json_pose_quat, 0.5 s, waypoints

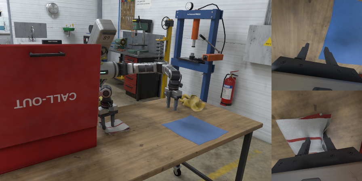R 451 -112 15, 0 8 -100, 2 -100 -8, 45. L 521 302 81, 1 0 -100, 100 1 1, 51. Base. Camera 1470 -650 573, -78 55 -28, 56 83 5
{"right": {"position": [0.451, -0.112, 0.015], "rotation": [0.040, -0.999, -0.008, -0.001], "gripper": 0.045}, "left": {"position": [0.521, 0.302, 0.081], "rotation": [0.002, 0.702, 0.712, 0.002], "gripper": 0.051}, "base": [0.000, 0.000, 0.000]}

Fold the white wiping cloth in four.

{"right": {"position": [0.451, -0.102, 0.011], "rotation": [0.068, -0.998, -0.007, 0.002], "gripper": 0.025}, "base": [0.000, 0.000, 0.001]}
